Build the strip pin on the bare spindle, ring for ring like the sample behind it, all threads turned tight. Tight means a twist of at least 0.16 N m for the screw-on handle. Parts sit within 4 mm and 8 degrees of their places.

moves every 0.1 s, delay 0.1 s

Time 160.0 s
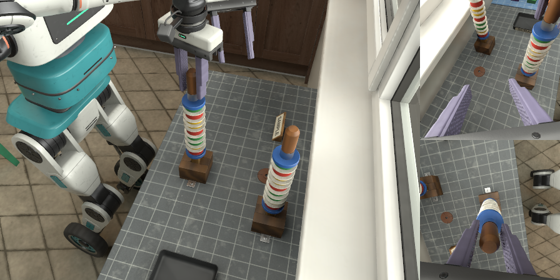C550 R490636402500600500415500553038e424560366 L517641439515576437403500478068e490622547

R500500500500449500500
R500500500500448500500
R500500500500448500500
R501500500500448500500e503508495
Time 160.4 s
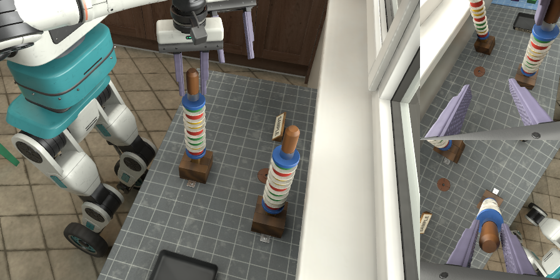C550 R490636402500600500402500480038e426565362 L517641439515576437403500478068e490622547

R501500500500449500500
R500500500500449500500
R500501499500448500500
R500501500500448500500
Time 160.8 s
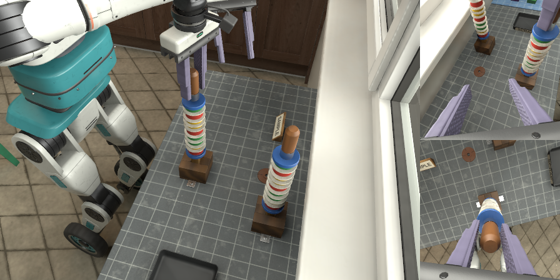C550 R490636402500600500445500416038e428570360 L517641439515576437403500478068e490622547

R500500500500449500500
R500500500500449500500
R500500500500448500500
R500500500500448500500e501506498
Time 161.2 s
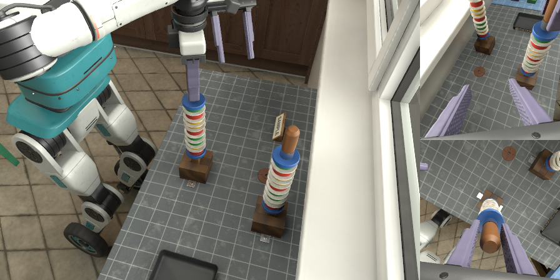C550 R490636402500600500522500402038e430575358 L517641439515576437403500478068e490622547

R500500500500449500500
R500500500500449500500
R500500500500448500500
R500500500500448500500
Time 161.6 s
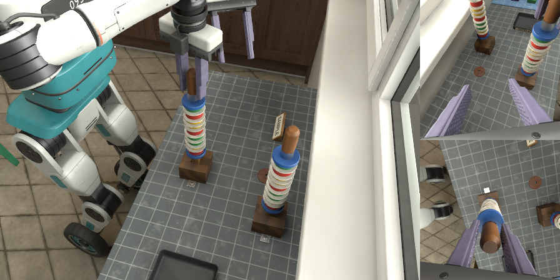C550 R490636402500600500585500447038e431578357 L517641439515576437403500478068e490622547

R500500500500449500500
R500500500500449500500
R500500500500448500500e502504500
R500500500500448500500
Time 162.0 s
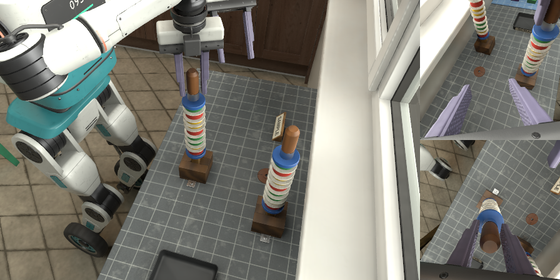C550 R490636402500600500597499524038e432582356 L517641439515576437403500478068e490622547

R500500500500448500500
R500501500500448500500
R500501500499449500500
R500500501499449500500
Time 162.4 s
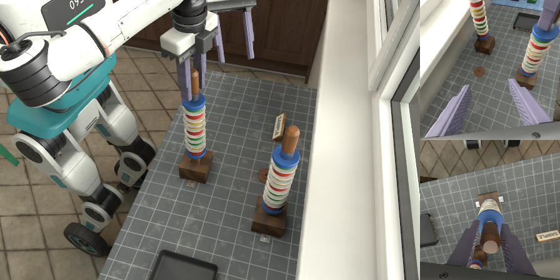C550 R490636402500600501550499586038e432585356 L517641439515576437403500478068e490622547

R499500501500448500500
R500500500500460500500
R500500499500482500500
R500500500500496500500
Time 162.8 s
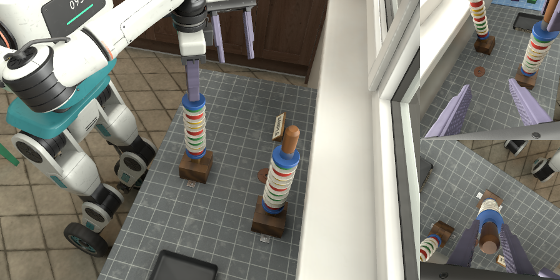C550 R490636402500600500481500598038e433587356 L517641439515576437403500478068e490622547

hold
hold
R500500500500500500482
hold
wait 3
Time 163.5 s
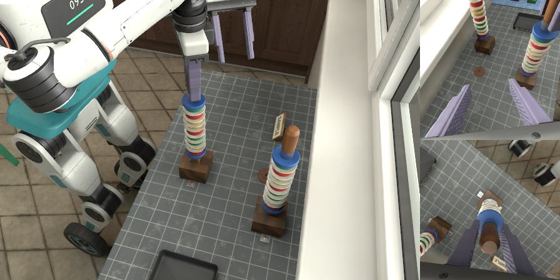C550 R490636402500600500477500597035e433587356 L517641439515576437403500478068e490622547

hold
R500500500500512500500e500496501
R500500500500534500500
R500500500500549500490
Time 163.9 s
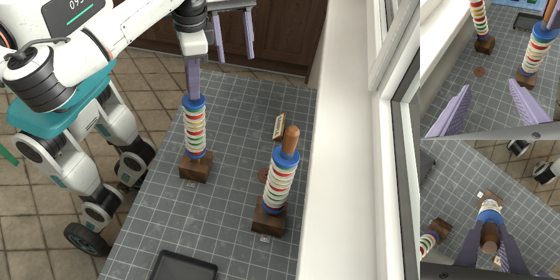C550 R490636402500600500484500599027e433587356 L517641439515576437403500478068e490622547

R500500500500552500500
R500500500500553500500e498492501
R500500500500553500500
R500500500500553500500
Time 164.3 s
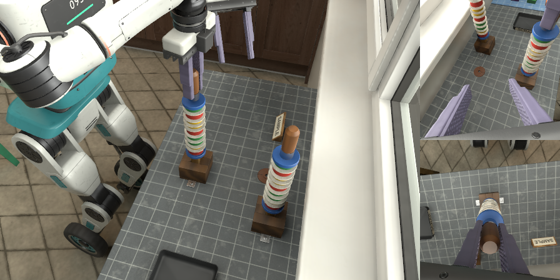C550 R490636402500600500558500581027e432584356 L517641439515576437403500478068e490622547

R500500500500553500500
R500500500500553500500
R500500500500553500500e497491502
R500500500500553500500
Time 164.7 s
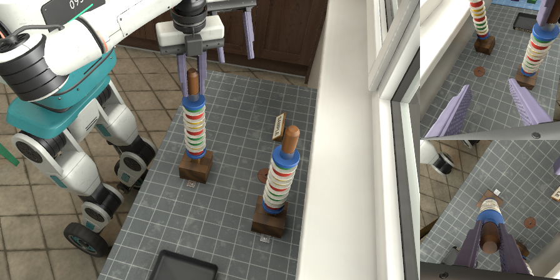C550 R490636402500600500599500513027e432581356 L517641439515576437403500478068e490622547

R500500500500553500500
R500500500501553500500
R500500500501553500500
R500500500500553500500e496489503
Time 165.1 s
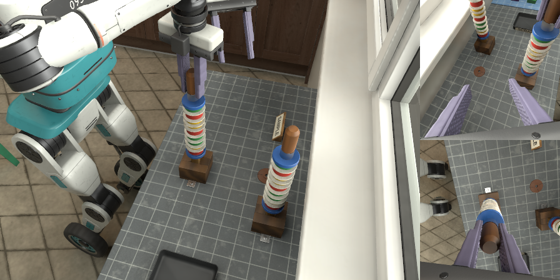C550 R490636402500600500578500437027e430578357 L517641439515576437403500478068e490622547

R500500501500553500500
R500500500500554500500
R500500500500553500500
R500500500500553500500
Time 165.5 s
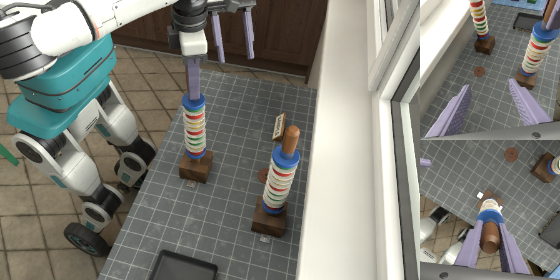C550 R490636402500600500507500400027e429574359 L517641439515576437403500478068e490623547

R500500500500553500500
R500500500500553500500e495487504
R500500500500553500500
R500500501500553500500
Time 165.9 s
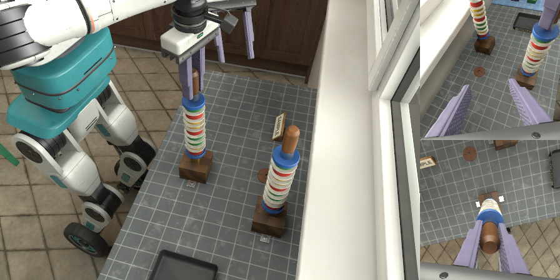C550 R490636402500600500432500427027e428569360 L517641439515576437403500478068e490622547

R500500501500553500500
R500500500500553500500
R500500500500553500500
R500500500500553500500
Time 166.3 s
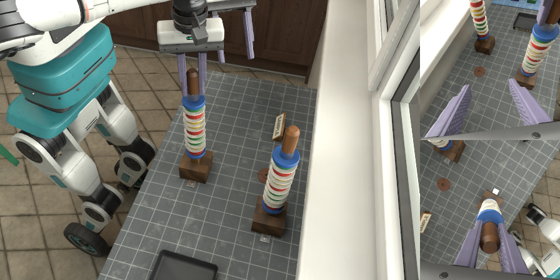C550 R490636402500600500400500500027e426564363 L517641439515576437403500478068e490622547

R500500500500553500500
R500500500500541500500e496489509
R500500500500519500500
hold
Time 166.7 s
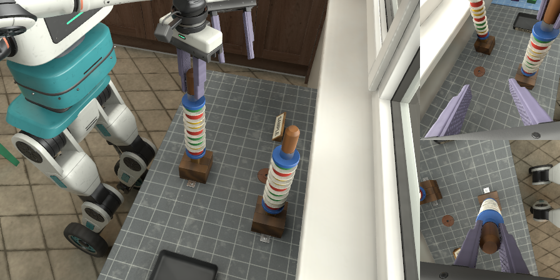C550 R490636402500600500426500568027e424560366 L517641439515576437403500478068e490622547

hold
R500500500500500500511
hold
hold
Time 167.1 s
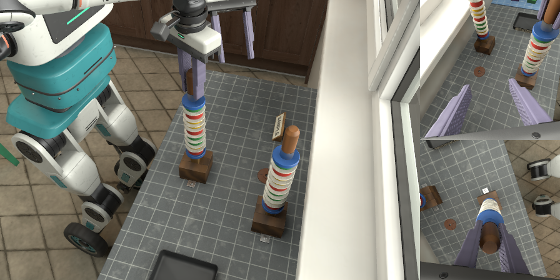C550 R490636402500600500429500571029e424559367 L517641439515576437403500478068e490622547

hold
R500500500500496500500
R500500500500477500500
R500500500500458500500
